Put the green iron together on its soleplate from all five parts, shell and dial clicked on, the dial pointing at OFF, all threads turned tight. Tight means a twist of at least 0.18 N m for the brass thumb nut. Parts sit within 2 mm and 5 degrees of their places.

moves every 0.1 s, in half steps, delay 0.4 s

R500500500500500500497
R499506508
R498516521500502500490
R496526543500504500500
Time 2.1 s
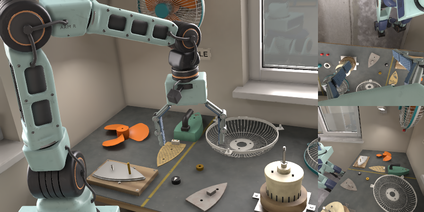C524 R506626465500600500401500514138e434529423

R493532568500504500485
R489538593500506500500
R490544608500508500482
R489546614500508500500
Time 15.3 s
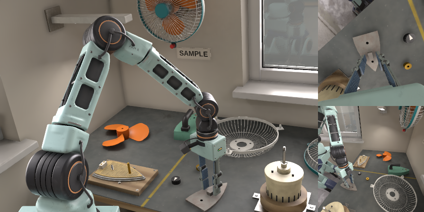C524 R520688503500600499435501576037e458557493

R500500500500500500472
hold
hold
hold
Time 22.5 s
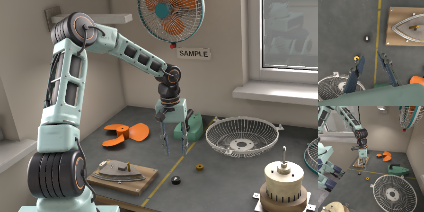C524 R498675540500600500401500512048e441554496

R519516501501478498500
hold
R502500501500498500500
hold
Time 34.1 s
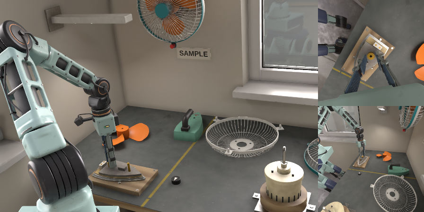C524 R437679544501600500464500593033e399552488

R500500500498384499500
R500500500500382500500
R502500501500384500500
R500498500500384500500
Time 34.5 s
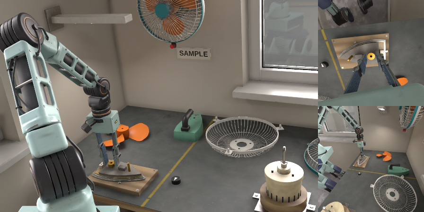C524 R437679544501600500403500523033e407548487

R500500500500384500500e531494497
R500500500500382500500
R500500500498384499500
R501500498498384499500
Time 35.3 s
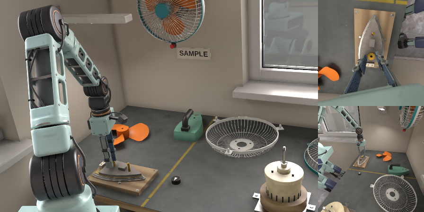C524 R437679544501600500495500400033e424544485

R500504500498410499500
R500502500498438499487e532504500
R500502500500470500500
hold
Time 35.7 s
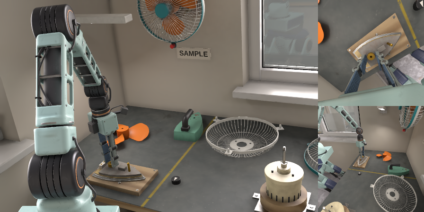C524 R437679544501600500574500432033e431544485

hold
hold
R503500499500502500493
R503500499500518500500
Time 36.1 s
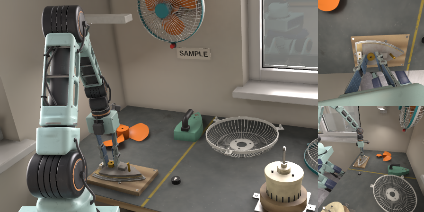C524 R436680544501600500597499474026e437544485

R503500499500548500500
R501500498500580500500
R501500498500604500500
R501500498502614501500
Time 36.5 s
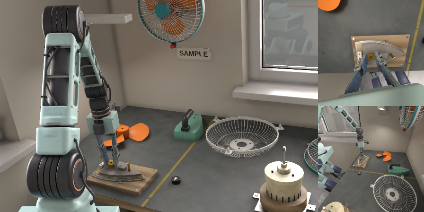C524 R436680544501600500597499474026e437544485

R500500500502618501500e462500504
R500500500502618501500
R500500500500618500500
R500500500500618500500
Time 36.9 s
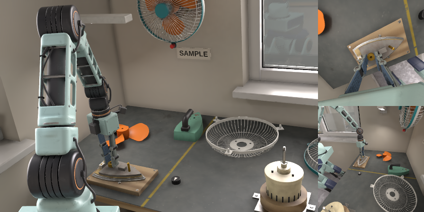C524 R437680544501600500577499437025e433544485

R499500502500616500500e460506504
R499500502500616500500
R499500502503618499500
R499500502503620499500
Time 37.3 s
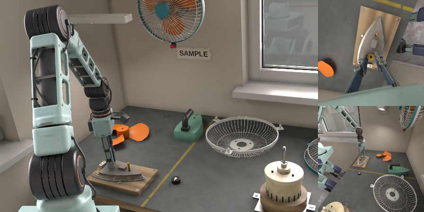C524 R437680544501600500489500401025e425544486

R501500503500618500500
R501500503500618500500e457514507
R501500503501616498500
R501500503501620498500
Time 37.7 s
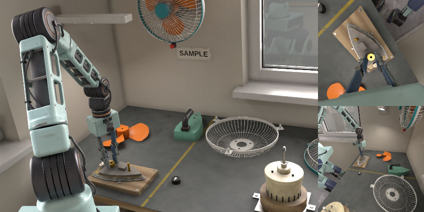C524 R437680543501600500417501445025e417545486

R501500503503620499500
R503500503501616498500e455520506
R503500503500618500500
R503500503501618498500
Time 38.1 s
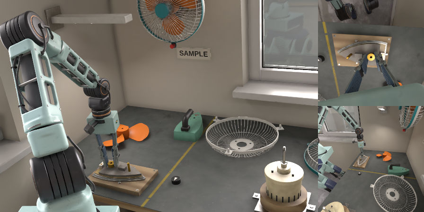C524 R437680543501600500404501529025e409548487

R504500501501618498500e451528504
R504500501501620498500
R504500501501618498500
R502500501501618498500
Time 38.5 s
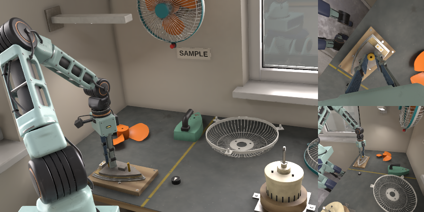C524 R437680544500600500452500588025e400552489

R502500501501618498500e454538508
R503500499498618499500
R503500499499616497500
R503500499499618497500
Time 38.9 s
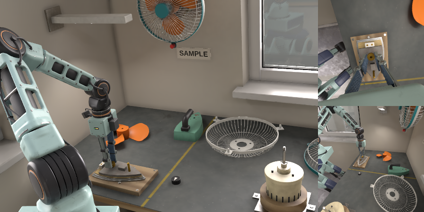C524 R437680544500600500547500588025e390558490

R501500498500618500500e464542505
R501500498500608500500
R500500500499592497500
R500500500498564499500
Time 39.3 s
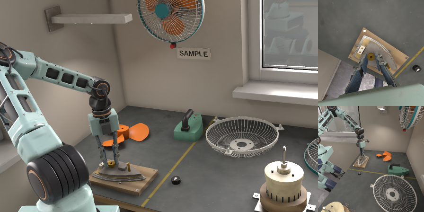C524 R437679544500600500595500530025e382565491

R500500500500530500500
hold
hold
R500500500500500500510
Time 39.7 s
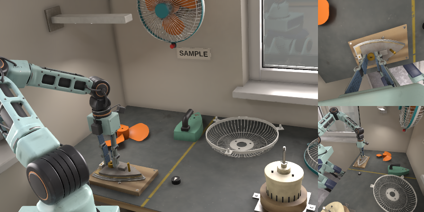C524 R437679544501600501583500444025e376573492

R500500500500500500508
hold
hold
R500500500500496500500
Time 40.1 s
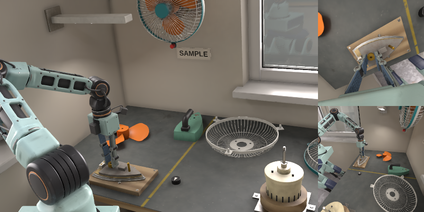C524 R437679544501600501575500433025e375574492

R500498500500470500500
R500496500500438500500e510482495
R500494500500412500500
R498496499500398500500
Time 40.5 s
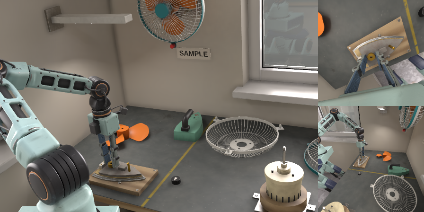C524 R437679544501600501575500433034e375574492

R500498500500390500500
R501498498500388500500e530466495
R500498500500388500500
R500500500500388500500
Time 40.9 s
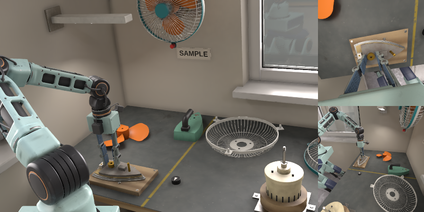C524 R437679544501600500595499468034e377570491

R500500500500388500500
R500500500500390500500
R500500500500390500500e535474494
R500500500500390500500
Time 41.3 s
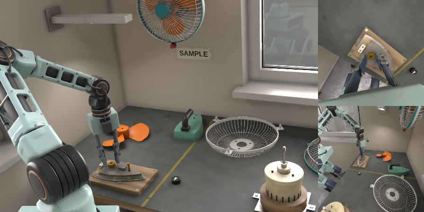C524 R437678544501600500588499548034e384562490

R500500500500390500500
R500498500500390500500
R500500500498390499500
R500500500498388499500e536484495
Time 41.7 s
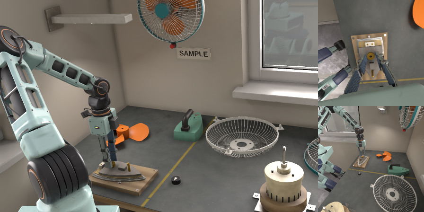C524 R437679544501600500533499595034e393555489

R500500500500390500500
R501500498500388500500
R500498500500388500500
R500500500500388500500e534488496
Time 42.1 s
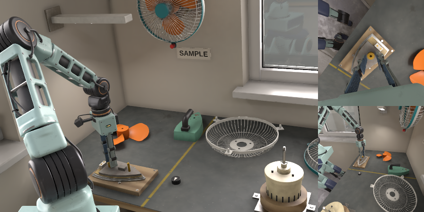C524 R437679544501600500452500588034e402550488

R500500500500390500500
R500500500498388499500
R500500500498388499500
R500500500500390500500
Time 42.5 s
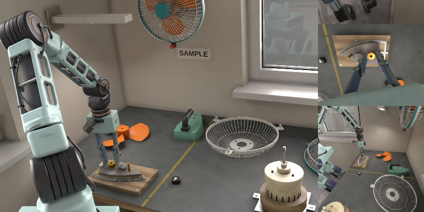C524 R437679544501600500401501513034e411547486

R500500500500392500500
R500500500498390499500
R500500500498388499500e527498498
R500500500500388500500
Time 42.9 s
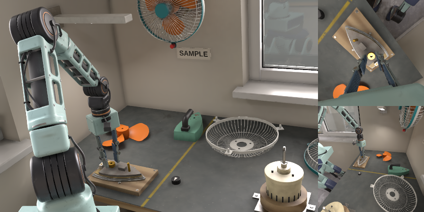C524 R437679544501600500424501435034e418545486

R501500498500388500500
R500500500498390499500
R500500500498388499500
R500502500500394500500
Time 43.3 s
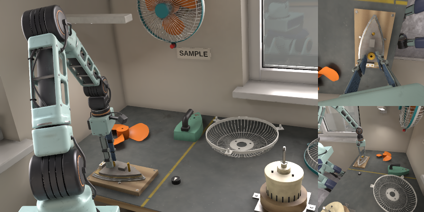C524 R437679544501600500495500400034e425544485

R500506500499406502500
R500506500500424500487
R502504501500458500500
hold
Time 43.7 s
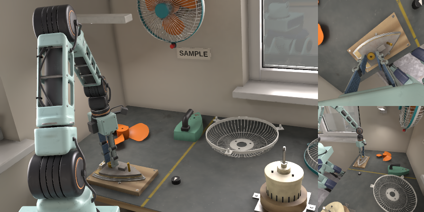C524 R437679544501600500564499423034e432544485

hold
R502500501500500500500
hold
R502500501500506500493
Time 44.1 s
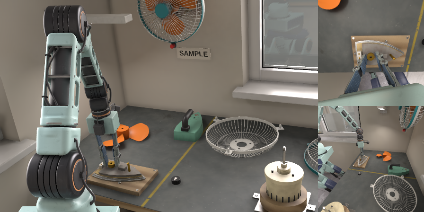C524 R436680544501600501598499478027e438544485

R502500501500532500500
R502500501500560500500
R502502501500586500504
R502502501500604500500
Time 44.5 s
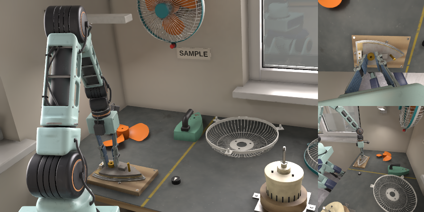C524 R436680544501600500598499479026e438544485

R500502500502612501500
R500502500503614499500
R500500500501614498500
R500500500500610500500
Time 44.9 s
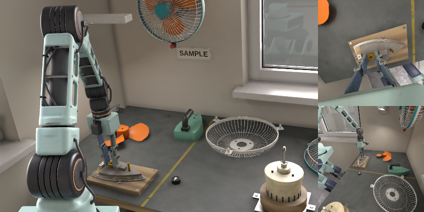C524 R437680544501600500582500443026e435544485

R500500500500610500500
R499500502500612500500
R499500502500612500500e461506506
R499500502500612500500
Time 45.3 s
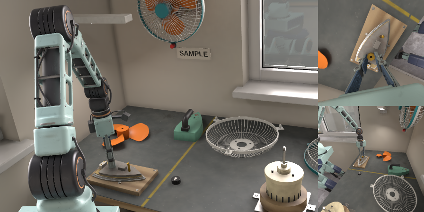C524 R437680544501600500512500401026e428544486

R501500503500610500500
R501500503502610501500
R501500503503610499500e460510504
R501500503501610498500
